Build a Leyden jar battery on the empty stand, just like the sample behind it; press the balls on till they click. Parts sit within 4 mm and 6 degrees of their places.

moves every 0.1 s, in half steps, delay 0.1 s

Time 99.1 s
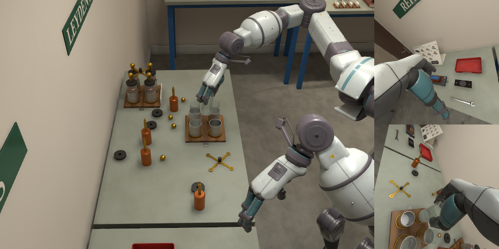C541 R522754593482598513439499420043t522526653i530589655m506589654e638689667 L547710409501600501579499561119t522514652i530370654m506370654e646723375

R540556495e523504503
R514544497e506508503
R501526499
R500512500
hold
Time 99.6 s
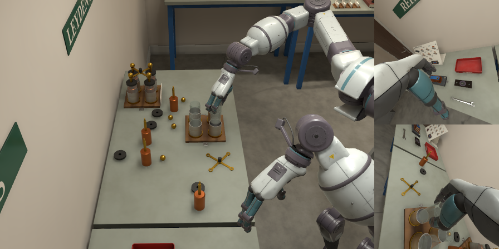C541 R530765592483598513440500420043t522526653i530589655m506589654e645689668 L547711409501600501579499561119t522514652i530370654m506370654e646723375

Rt500517497m500494499
hold
hold
R499502499497500497500
R499504499
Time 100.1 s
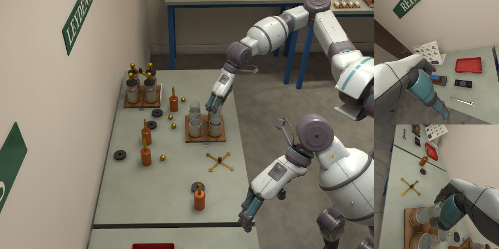C541 R530765592483598513440500420043t522526653i530589655m506589655e645689668 L547710409501600501579499561119t522514652i530370654m506370654e646723375

R499506499
R500508500499500499500
R500512500
R500518500
R500528500
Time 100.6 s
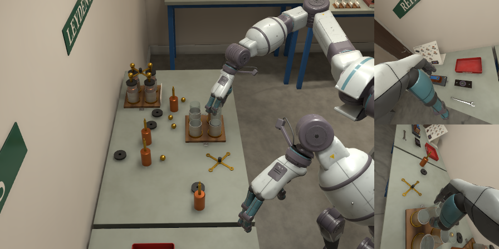C541 R530767592485598511440500420043t522526653i530589655m506589655e644690668 L547710409501600501579499561119t522514652i530370654m506370654e646723375

R500538500
R501546501
R501548501
R500544500e490510501
R500536500t500513498i500491499m500496499
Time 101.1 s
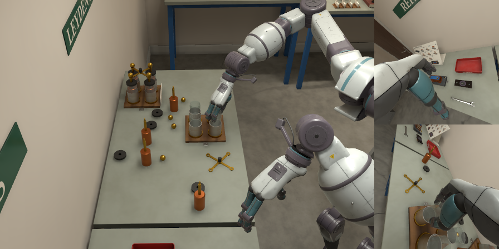C541 R530778592485598511440500420043t522526653i530589655m505589655e641690668 L547710409501600501579499561119t522514652i530370654m506370654e646723375

R500522500t500504499i500497499m500498499
R501512501t500499500i500501500m500501500
R501504499
Ri500501500m500501500
Rt500499500i500501500m500501500
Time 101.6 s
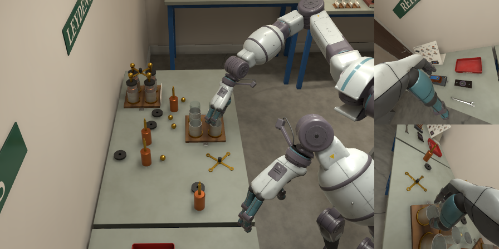C541 R530782592485598511440500420047t522524653i530591655m505590655e639691668 L547710409501600501579499561119t522514652i530370654m506370654e646723375

Rt500497500i500503500m500503500
Rt500493500i500507500m500508500
Rt500495500i500506500m500506500
Ri500503500
Rt500500499
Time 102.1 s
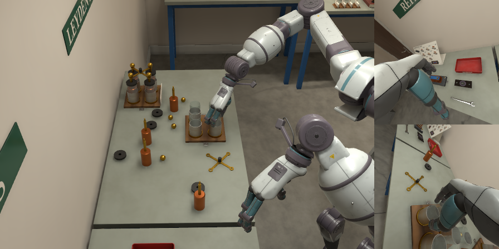C541 R530782592485598511440500420059t521518653i530597655m505597655e639691668 L547710409501600501579499561119t522514652i530370654m506370654e646723375

R500490500t500501500
R500474500
R500460500
R500452500
R500460500
hold
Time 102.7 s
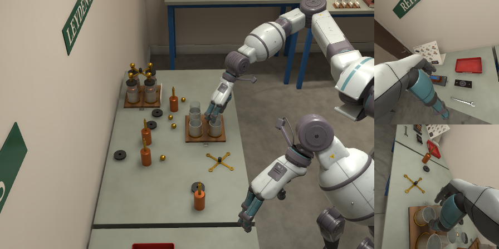C541 R530775592485598511440500420058t521519653i530597655m505597655e641690668 L547710409501600501579499561119t522514652i530370654m506370654e646723375

hold
hold
R499500501
Rt500498500i500502500m501498499
Rt500491501i498511501m501484491
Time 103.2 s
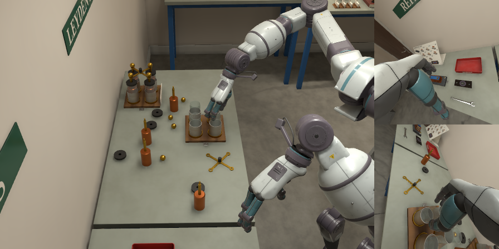C541 R530773592485598511440500420058t521519653i530597655m505597655e642689668 L547711409501600501579499561119t522514652i530370654m506370654e646723375

Rt500479501i495521501m502465471
Rt500474499i493527498m502464455
Rt500477498i494518498m501476452
Rt500486497i497512497m500491472
Ri498505499m501496489
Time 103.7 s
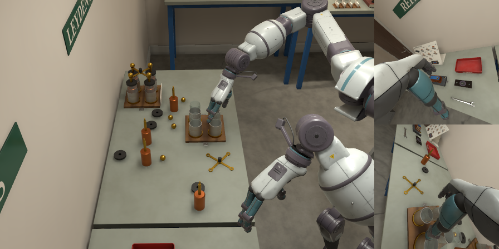C541 R530773592485598511440500420081t521490653i523626654m508556603e642689668 L547710409501600501579499561119t522514652i530370654m506370654e646723375

Rm501499494
Rt500499500m501500495
hold
hold
hold
hold
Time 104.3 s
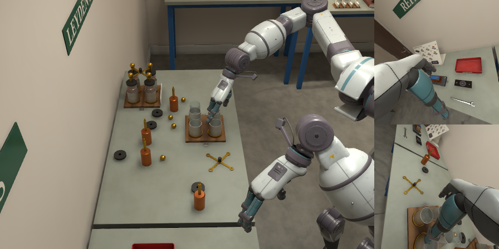C541 R530773592485598511440500420085t521486652i522628653m509555593e642689668 L547710409501600501579499561119t522514652i530370654m506370654e646723375

R493494507t500509501i500496501
R486490514499500501500t500512502i500493502
R480488519497500500500t500514501i500491501e500516503
R478490521t500511500i500492499
R470488529497500497500t500511500i500494499
R465486536t500510500
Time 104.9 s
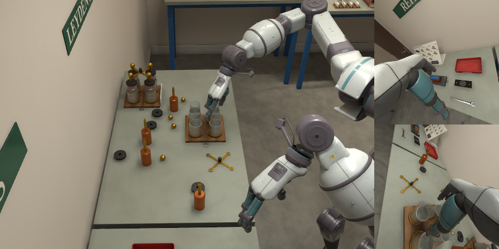C541 R526771596485598510440499420064t521501653i522616657m509555593e642692668 L547710409501600501579499561119t522514652i530370654m506370654e646723375

R461486540496500499500t500511500i500496499
R460486542496500499500t500511500i500493500
R458486543496500499500t500510500i500490500
R458488543497500497500t500510500i500490500
R457488542497500497500t500509500i500490500e475526500
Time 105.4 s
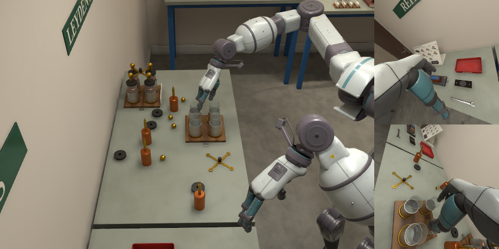C541 R517767606487599506440497420043t521517653i522605655m509555593e638696668 L547710409501600501579499561119t522514652i530370654m506370654e646723375

R457488542497500497500t500508500i500490500e473524498
R458490543496500499500t500508500i500489500
R458492543497500497500t500509500i501489500
R458490543497500497500t500509500i501489500
R457490542497500497500t500503500i501494500
